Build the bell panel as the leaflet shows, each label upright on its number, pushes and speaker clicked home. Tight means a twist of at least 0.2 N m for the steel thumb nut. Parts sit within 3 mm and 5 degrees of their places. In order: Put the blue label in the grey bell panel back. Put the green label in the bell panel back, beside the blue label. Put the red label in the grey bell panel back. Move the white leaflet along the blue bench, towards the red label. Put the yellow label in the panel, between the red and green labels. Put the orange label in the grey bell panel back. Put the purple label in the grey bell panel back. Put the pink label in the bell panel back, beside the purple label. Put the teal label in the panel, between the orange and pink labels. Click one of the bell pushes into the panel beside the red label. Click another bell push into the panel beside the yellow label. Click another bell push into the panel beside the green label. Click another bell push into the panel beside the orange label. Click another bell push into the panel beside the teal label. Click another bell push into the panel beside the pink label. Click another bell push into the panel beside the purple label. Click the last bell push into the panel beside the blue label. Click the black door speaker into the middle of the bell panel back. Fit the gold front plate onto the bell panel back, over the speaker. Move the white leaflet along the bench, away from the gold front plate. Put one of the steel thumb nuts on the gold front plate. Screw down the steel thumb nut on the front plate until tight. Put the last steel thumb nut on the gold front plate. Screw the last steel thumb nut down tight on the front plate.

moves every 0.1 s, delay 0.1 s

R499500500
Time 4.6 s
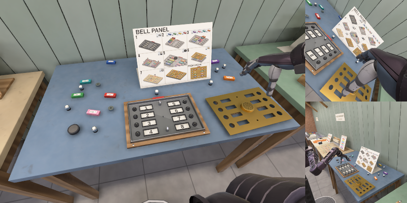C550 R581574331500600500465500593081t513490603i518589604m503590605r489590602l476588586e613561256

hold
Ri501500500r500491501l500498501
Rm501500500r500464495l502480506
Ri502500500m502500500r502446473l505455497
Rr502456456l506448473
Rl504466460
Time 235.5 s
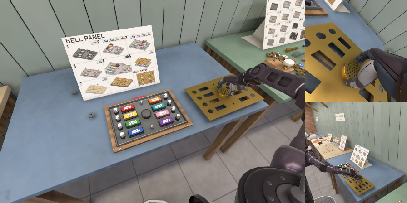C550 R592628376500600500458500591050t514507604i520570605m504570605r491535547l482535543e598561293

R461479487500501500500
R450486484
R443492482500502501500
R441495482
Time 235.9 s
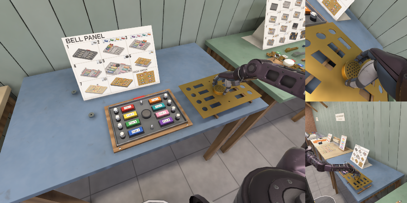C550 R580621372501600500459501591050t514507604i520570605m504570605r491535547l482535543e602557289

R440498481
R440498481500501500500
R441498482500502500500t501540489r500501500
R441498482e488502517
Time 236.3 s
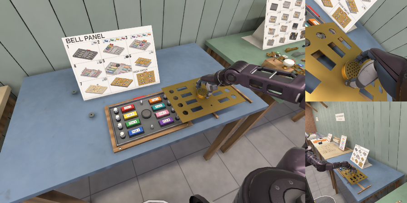C550 R558620366500600500460500592050t514507604i520570605m504570605r491535547l482535543e602557290

R441498481
R441498481500501501500
R441498481
R442498482500501500500
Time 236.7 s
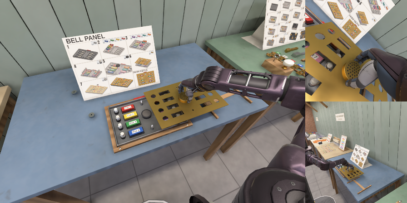C550 R536620359500600500462500592050t512508604i520570605m504570605r492536547l482535543e596559297

R442498482500501500500
R441498481500501500500e464509529
R442499481500501500500e461509528
R444500482500501500500e459510526
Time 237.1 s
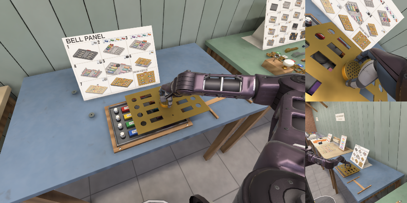C550 R514620353500600500463500593050t512508604i520570605m504570605r492536547l482535543e585563307

R454506485e463511520
R468510489500501500500
R484508493
R494503496
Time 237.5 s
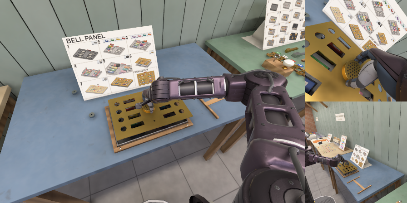C550 R497623348500600500465500594050t512508604i520570605m504570605r492536547l482535543e572567316

hold
R500498499
hold
R500500499
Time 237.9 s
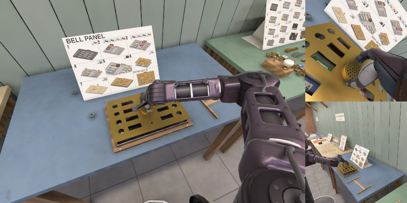C550 R495624347500600500465500594050t512508604i520570605m504570605r492536547l482535543e570568316

R500504498500499501500
R500507498500498501500
R500508499
R500508499
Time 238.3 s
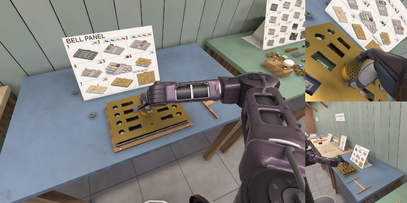C550 R495626347499600500464500593050t512508604i520570605m504570605r492536547l482535543e571569316

R499508498
R499507498
R499506499
R500504499t504540489m501480494
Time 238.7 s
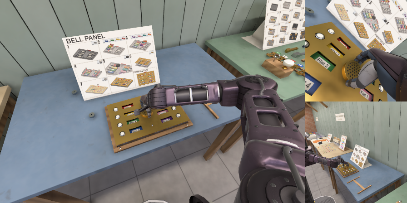C550 R495630347499600500463500593050t512508604i520570605m504570605r492536547l482535543e570571315

hold
hold
R499498498
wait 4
R500499498
hold
hold
Rt502521497i498489499m500490498
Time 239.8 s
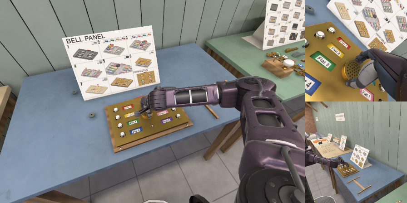C550 R495631347499600500463500593050t513508604i520570605m506570605r492536547l482535543e570572315

Rt500499500i500499500m500499500
Rt500498500i500502500m500502500
R499497499t500496500i500504500m500504500
R499490499t500490499i500510500m500510500r500500501l500500501
R502482500t500508500i499497500m499498500r500498508l501498507
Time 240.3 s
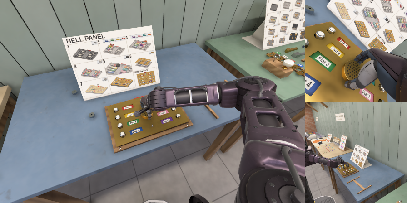C550 R495631347499600500463500593056t513504604i520573605m506572605r492536547l482535543e570572315

R513480505t501526497i499486499m499487498r500498506l501498505
R526483511t500505500i500497500m500496500r500498507l501498505
R541489519500501500500t499500500i500499500m500499500
R551495524t499493501i500501500m500501501r500500502e534485481
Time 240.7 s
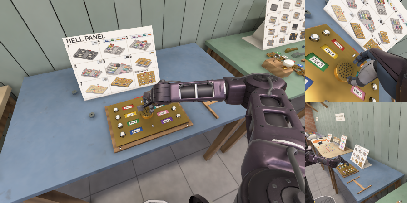C550 R500625349499600500463500593037t513518604i520567605m505567605r492534554l482533548e575568314

R557499527e535485478
R558499527500501499500
R558499526
R557499527
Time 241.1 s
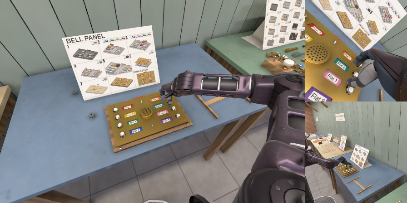C550 R520624359499600499464500593045t512510605i520568605m505568605r492534556l482532550e587563306

R557499527501501500500
R556499527
R549499523
R538500518
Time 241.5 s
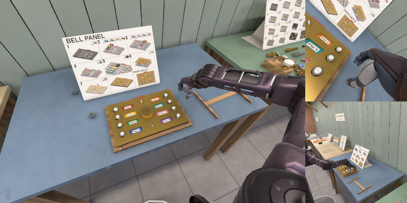C550 R542623369499600500465500594045t512511605i520568605m505568605r492534556l482532550e594560299

R522500510
R509499503500501499500
hold
R498499499
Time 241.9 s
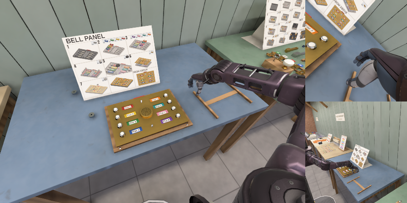C550 R553624374500600500465500594045t512511605i520568605m505568605r492534556l482532550e595560298

hold
B503500500
B512501500
B525503500
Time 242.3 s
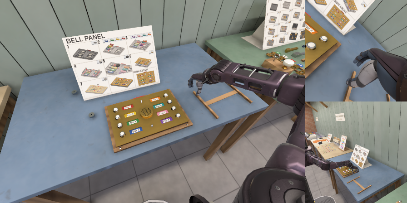C550 R553623374500600500466500594045t512511605i520568605m505568605r492534556l482532550e595560298

B538505500
B548506500
B557507500
B563508500
